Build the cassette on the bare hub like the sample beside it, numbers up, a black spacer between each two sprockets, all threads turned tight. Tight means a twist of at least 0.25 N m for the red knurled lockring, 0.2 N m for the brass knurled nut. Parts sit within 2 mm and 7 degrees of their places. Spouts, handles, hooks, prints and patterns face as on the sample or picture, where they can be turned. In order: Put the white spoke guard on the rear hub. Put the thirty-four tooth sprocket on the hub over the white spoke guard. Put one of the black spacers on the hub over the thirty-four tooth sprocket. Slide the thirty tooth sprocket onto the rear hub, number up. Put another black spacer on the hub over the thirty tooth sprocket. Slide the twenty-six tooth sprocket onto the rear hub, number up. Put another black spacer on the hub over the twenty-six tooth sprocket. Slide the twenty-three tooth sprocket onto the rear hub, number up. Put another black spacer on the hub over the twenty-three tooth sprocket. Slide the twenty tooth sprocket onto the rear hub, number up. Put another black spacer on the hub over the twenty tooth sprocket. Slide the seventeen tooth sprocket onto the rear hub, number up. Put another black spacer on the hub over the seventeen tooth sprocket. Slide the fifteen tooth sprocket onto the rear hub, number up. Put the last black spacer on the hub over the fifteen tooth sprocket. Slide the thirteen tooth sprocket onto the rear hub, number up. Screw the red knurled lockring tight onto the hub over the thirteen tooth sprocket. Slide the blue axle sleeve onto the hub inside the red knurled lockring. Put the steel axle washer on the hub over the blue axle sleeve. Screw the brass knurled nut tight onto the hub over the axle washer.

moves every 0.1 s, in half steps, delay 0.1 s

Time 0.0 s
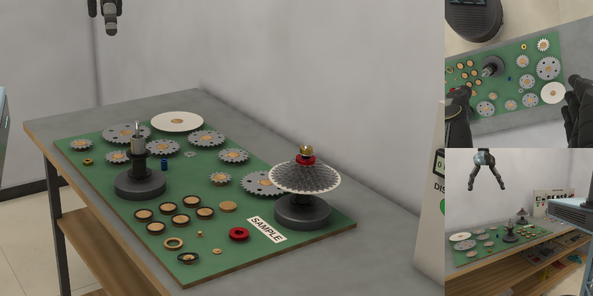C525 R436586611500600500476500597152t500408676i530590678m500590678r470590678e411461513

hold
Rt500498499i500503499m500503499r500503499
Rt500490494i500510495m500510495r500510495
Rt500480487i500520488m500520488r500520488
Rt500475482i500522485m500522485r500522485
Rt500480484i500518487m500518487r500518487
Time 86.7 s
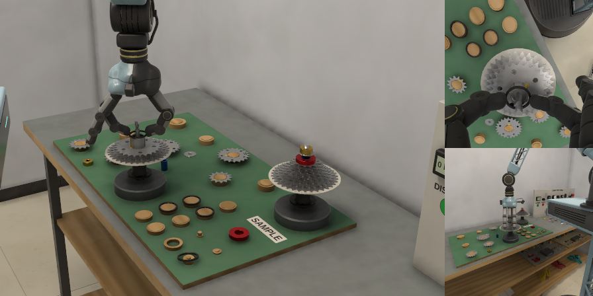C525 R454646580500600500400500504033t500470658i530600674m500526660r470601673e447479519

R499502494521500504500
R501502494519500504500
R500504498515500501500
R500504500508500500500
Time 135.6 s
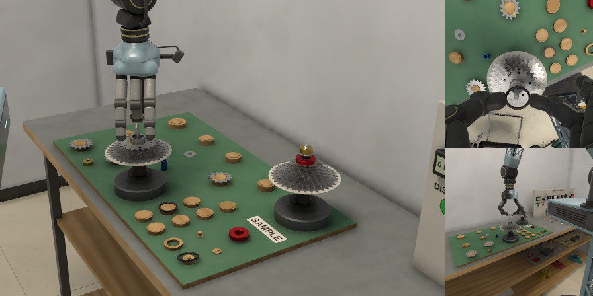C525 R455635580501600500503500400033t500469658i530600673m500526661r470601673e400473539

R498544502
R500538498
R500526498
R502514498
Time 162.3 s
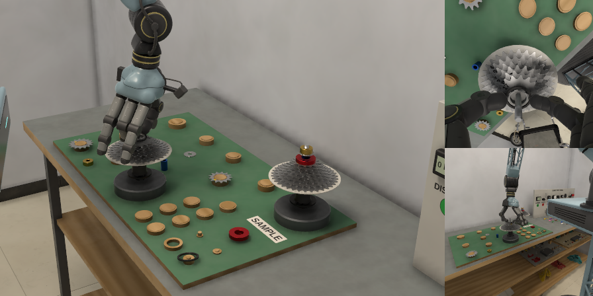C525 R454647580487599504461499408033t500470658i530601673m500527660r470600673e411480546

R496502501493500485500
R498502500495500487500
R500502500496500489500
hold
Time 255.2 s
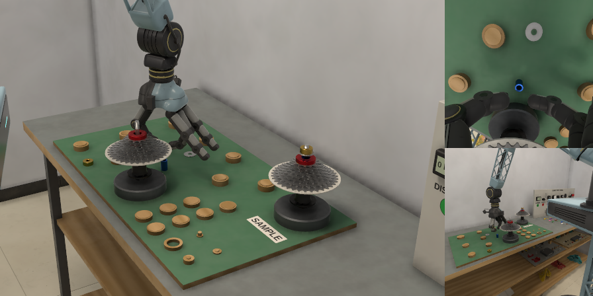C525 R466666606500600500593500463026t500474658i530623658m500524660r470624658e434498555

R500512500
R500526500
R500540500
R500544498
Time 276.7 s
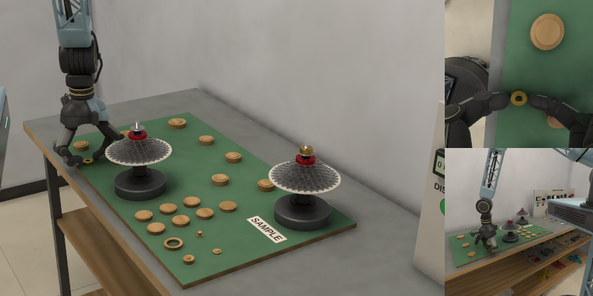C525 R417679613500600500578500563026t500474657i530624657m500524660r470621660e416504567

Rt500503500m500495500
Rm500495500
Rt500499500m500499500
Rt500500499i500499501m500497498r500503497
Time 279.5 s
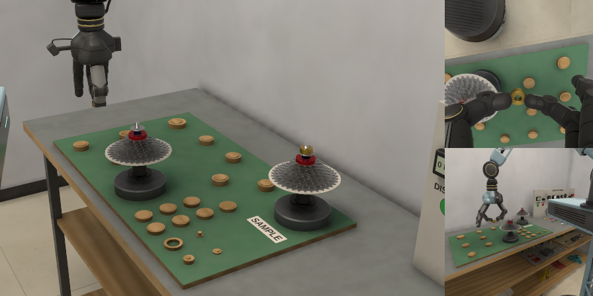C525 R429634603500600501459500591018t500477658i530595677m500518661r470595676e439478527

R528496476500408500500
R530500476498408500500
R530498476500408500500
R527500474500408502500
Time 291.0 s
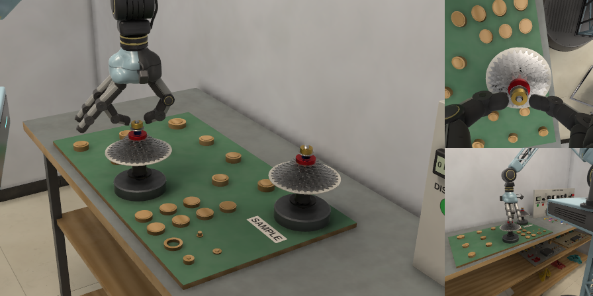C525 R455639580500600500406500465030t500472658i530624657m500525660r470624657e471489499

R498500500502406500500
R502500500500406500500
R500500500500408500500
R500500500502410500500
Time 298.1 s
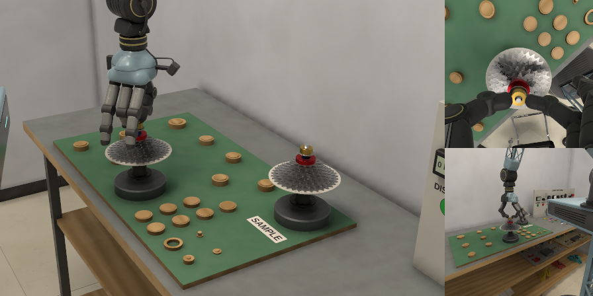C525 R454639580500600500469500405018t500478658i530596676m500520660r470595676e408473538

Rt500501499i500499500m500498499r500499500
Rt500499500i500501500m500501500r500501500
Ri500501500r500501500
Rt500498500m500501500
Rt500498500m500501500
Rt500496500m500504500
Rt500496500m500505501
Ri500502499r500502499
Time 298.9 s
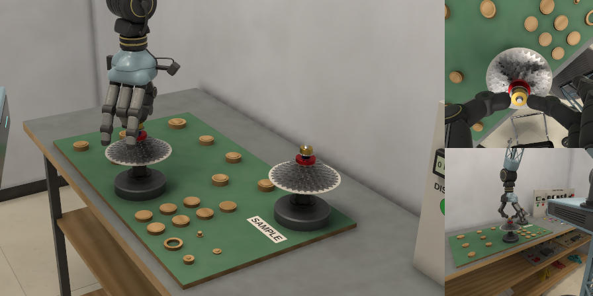C525 R454639580500600500469500405024t500475658i530596676m500523659r470596676e408473538

Ri500515492m500501500r500515492
R500500498500492500500i500517491r500519489
R500498498500464500500i500516490r500518488
R500498500500434500500i500515489r500515489
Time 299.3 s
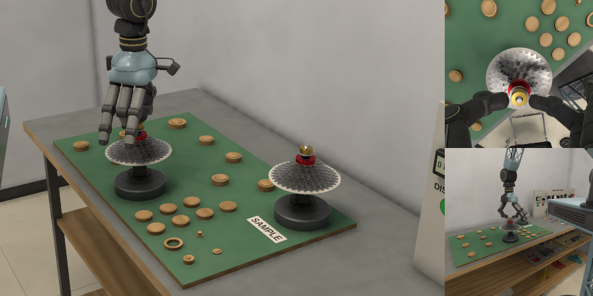C525 R454639580500600500474500403029t500473658i530610668m500525660r470611668e409473538

R500498500500408500500i500512491r500510492
R500500500500394500500r500506495e545496471
R498500500500388500500i500503497r500503497
R500500500500386502500
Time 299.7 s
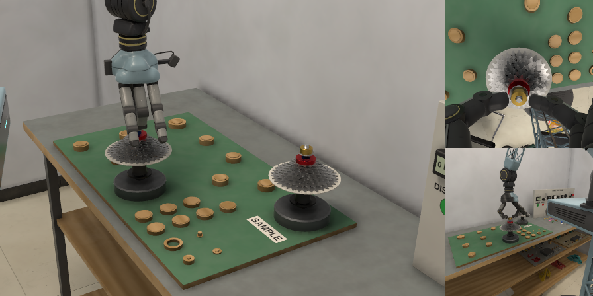C525 R454639580501600500550500414029t500473658i530622659m500525660r470623658e417472532

R498500500500386502500i500503497
R500500500500388502500i500505496
R500500498500388500500
R500500498502388500500i500502498
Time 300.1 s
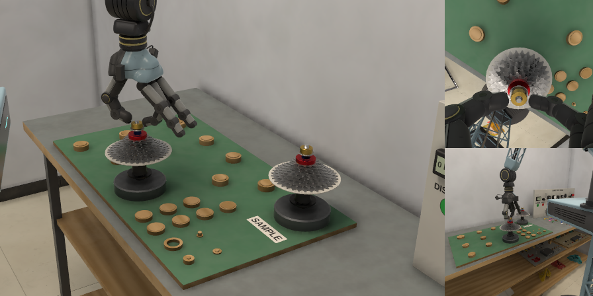C525 R454639580500600500595500469029t500473658i530624658m500525660r470624657e424472528

R498500498500388502500
R500500498500388502500
R500500500500390502500
R500500498500392500500
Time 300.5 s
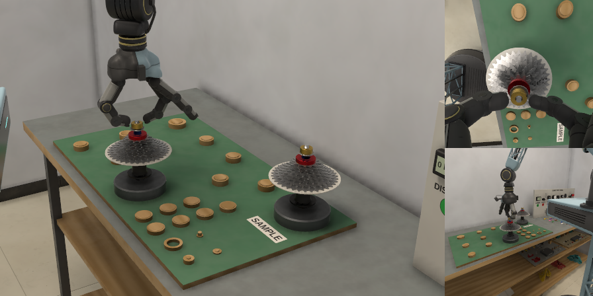C525 R454639580500600500587500549029t500473658i530625657m500525660r470624657e433473522

R500498498502392500500e549510470
R500500498502392502500
R502500498500394502500
R502500500500394500500
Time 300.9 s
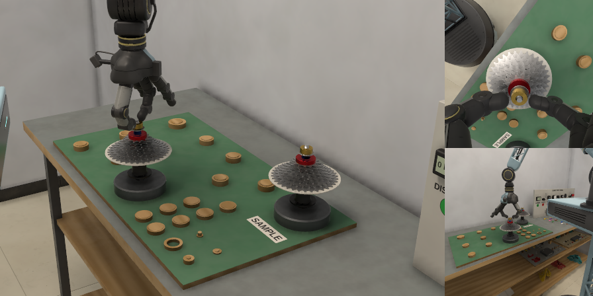C525 R454639580500600500516500599029t500473658i530624657m500525660r470624657e445475514

R500500500500394500500
R500500498500396500500
R502500500500398502500
R500500500500398502500
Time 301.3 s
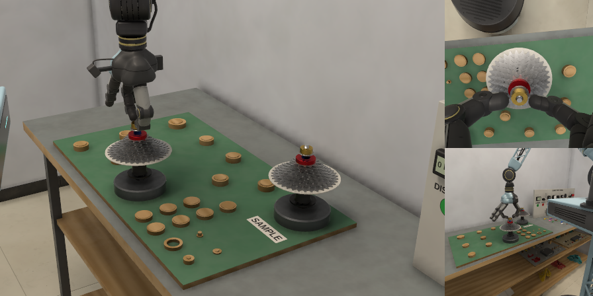C525 R455639580500600500451500587029t500473658i530624657m500525660r470624657e452478510

R502500500502398500500
R502500500502400500500
R500500500500402500500e551532469
R502502500500402500500
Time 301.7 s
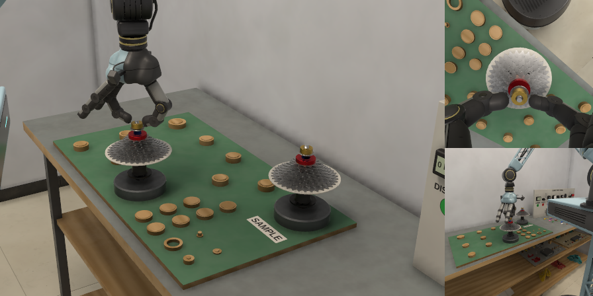C525 R455639580500600500405500531029t500473658i530624657m500525660r470624657e462483504

R502502500502402500500
R500500500502404500500
R500500500500406500500
R500500502500406500500
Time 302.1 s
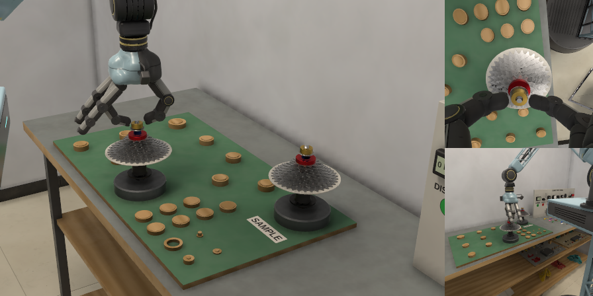C525 R455639580500600500408501461029t500473658i530624657m500525660r470624657e472490498

R500500502500408500500e542540475
R500500500502410500500
R500500500502410500500
R500500500500410500500
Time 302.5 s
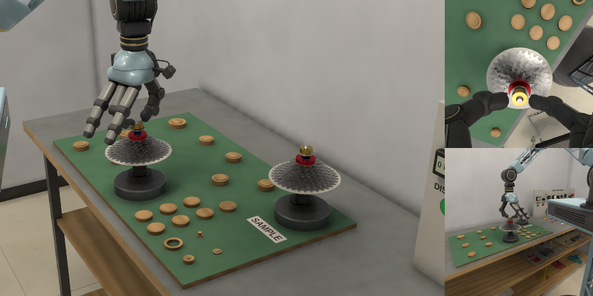C525 R455639580500600500452501412029t500473658i530624657m500525660r470624657e480498493

R498500500500412500500
R500500500500416500500e531538483
R500500500502434500500
R498500500500466500500
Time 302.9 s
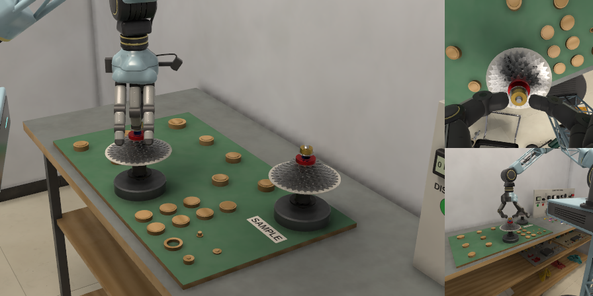C525 R455639580500600500513500401029t500473658i530624657m500525660r470624657e487505489

hold
R498500500
hold
hold
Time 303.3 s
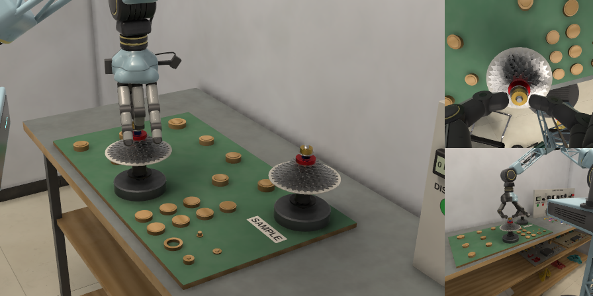C525 R455639580500600500521500402029t500473658i530624657m500525660r470624657e488507489

hold
Rt500503500m500497500
Rt500505500m500496500
Rm500496500
Rt500504500m500496500
Rt500503500m500496500
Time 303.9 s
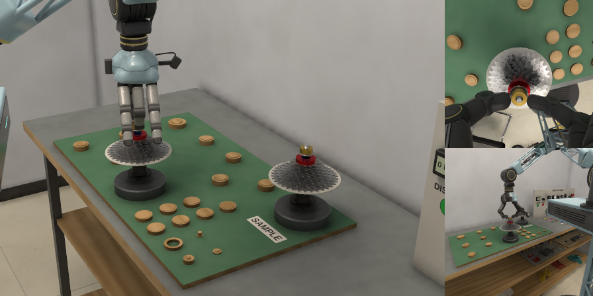C525 R455639580500600500521500402022t500476658i530624657m500522660r470624657e488507489

Rt500503500m500496500
Rt500503500m500501500
Rt500499500m500499500
Rt500501498i500498501m500496498r500499502
Rt500501498i500494505m500494498r500496504
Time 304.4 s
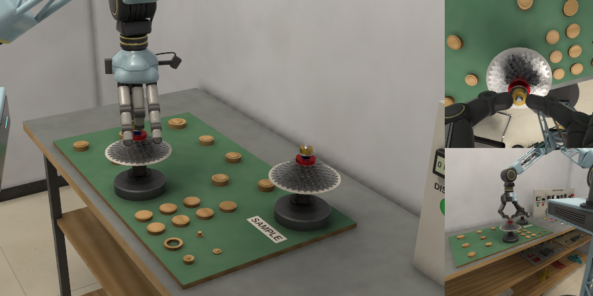C525 R455639580500600500521500402018t500479658i530624657m500520660r470624657e488507489

Rt500502499i500493506r500494505
R500500500i500494505r500492506
Rt500503499i500492506m500494498r500492506
Rt500504498i500492505m500493497r500492506
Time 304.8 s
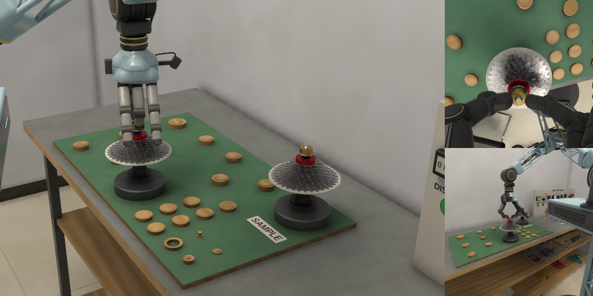C525 R455639580500600500521500402017t500479658i530618663m500519660r470618662e488507489

Ri500492505m500492497r500492505
R500502500500514500500t500505497i500492505m500491496r500492505
R500502500500544500500i500493504m500490496r500492505
R500500500500572500500t500506497i500493504r500493504e480472510
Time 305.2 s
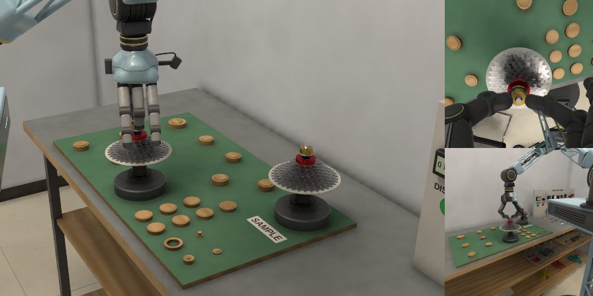C525 R455639580500600500517500402017t500479658i530608669m500519660r470608669e488507489

R500500500500586500500i500493504m500489495r500492504
R500500500500590500500i500493504r500493504
R500500500500590500500
R500502500498592500500i500496502r500496502e467466521
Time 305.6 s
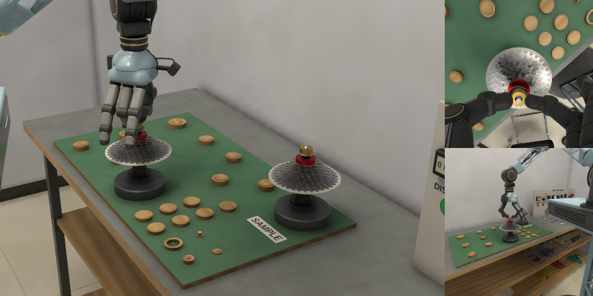C525 R455639580500600500461500408017t500479658i530600674m500519660r470599674e482500492

R500502500498592500500
R502502500498592500500
R500500500500594500500
R502502500500596500500
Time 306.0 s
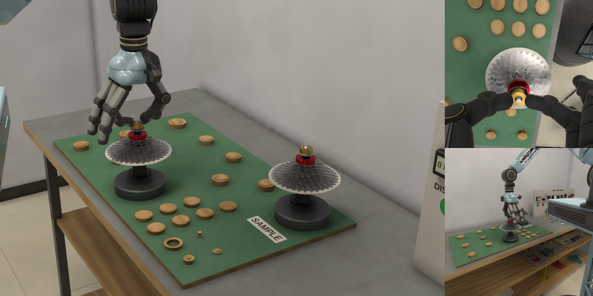C525 R455639579500600500412500452017t500479658i530596676m500519660r470595676e474492496

R502502502498598500500e460470526
R502500502498598500500
R502502500498600500500
R502502500498600500500
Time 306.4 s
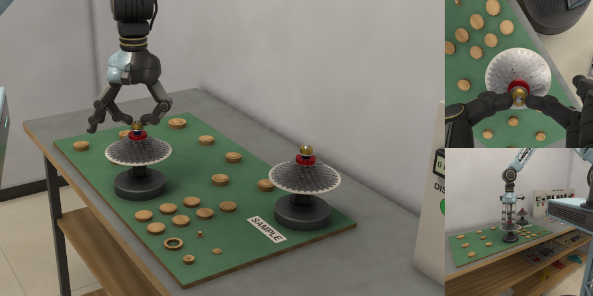C525 R455639579500600500404500530017t500479657i530596676m500519660r470595676e463483503

R502502500498602500500
R502502500500602500500e457478529
R502502500500604500500
R502502500498604500500
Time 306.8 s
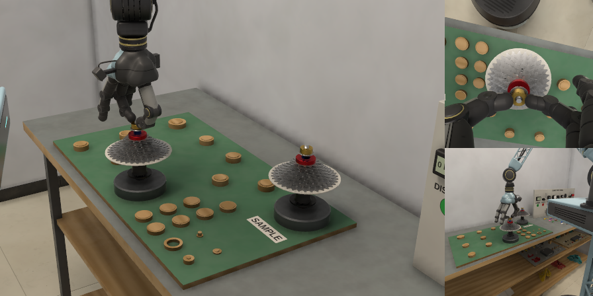C525 R454639580500600501442499581017t500479658i530596676m500519660r470595676e455479508

R502502500498604500500
R502502500498606500500
R502502500498608500500
R502502500498610500500e458490527
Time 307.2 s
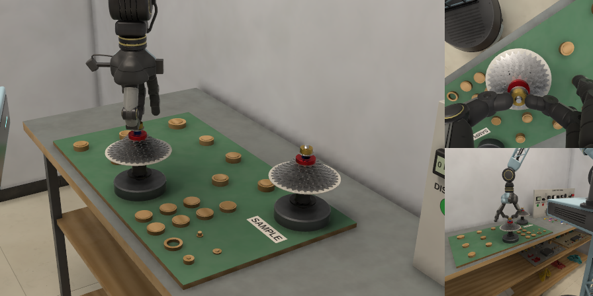C525 R454639580500600501514499599017t500479658i530596676m500519660r470595676e446475514

R502502498498608498500
R502502498498608498500
R502502498500610500500
R502502498500612500500
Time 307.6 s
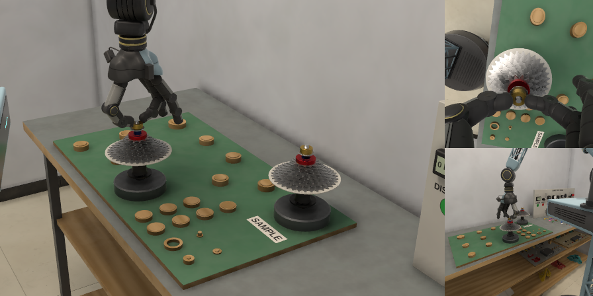C525 R454639580500600500581500559016t500479658i530596676m500519659r470595676e436473520

R502502498500612500500
R502502498498612500500
R500502498498614500500e461498528
R500502498498614498500
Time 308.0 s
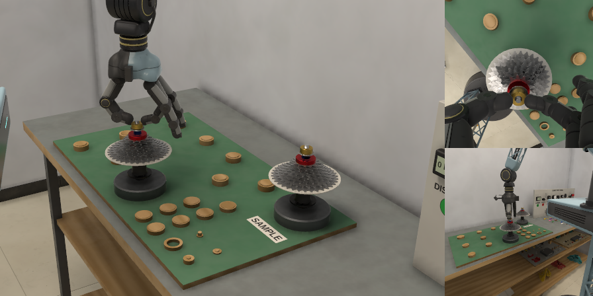C525 R454639580500600501598501481016t500479658i530596676m500518659r470595676e427472526

R500502498500614498500
R500502498500612498500
R500502498500612500500
R500502500498612500500e461506528
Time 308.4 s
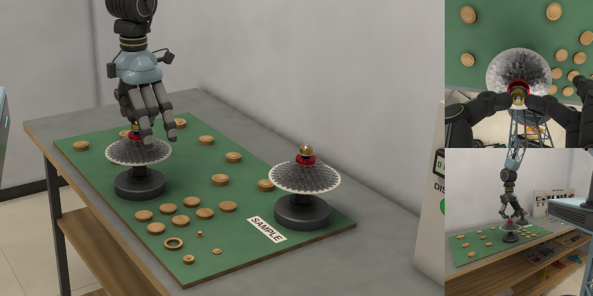C525 R454639580500600501552501415016t500479658i530596676m500518659r470595676e418472531

R500502500498604500500
R500502500500590500500
R500502500500558498500
R500502502500524498500
